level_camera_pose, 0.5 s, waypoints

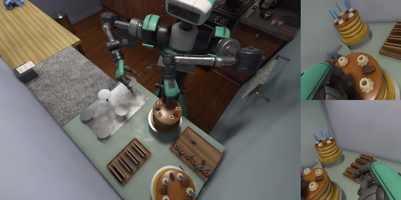R -79 610 458, 70 65 -29, -35 -3 -94, 60, tips 15 -5 124, 15 98 125, 6 44 74, -10 40 66, -22 39 60. L 91 665 381, -10 99 -3, -28 0 96, 27, tips 15 -18 125, 15 -76 126, 6 -43 73, -10 -42 63, -22 -40 57. Base. Camera 887, 1 87 50, 100 -1 0
R480652365570565471465497406060t500500500i500500500m500500500r500500500l500500500 L523666345490599497472500596027t500500500i500500500m500500500r500500500l500500500 B500500500

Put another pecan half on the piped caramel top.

Rm500500499r500500499 L530657337491600497461499592019t500494500i500506500m500500501r500501503l500501503
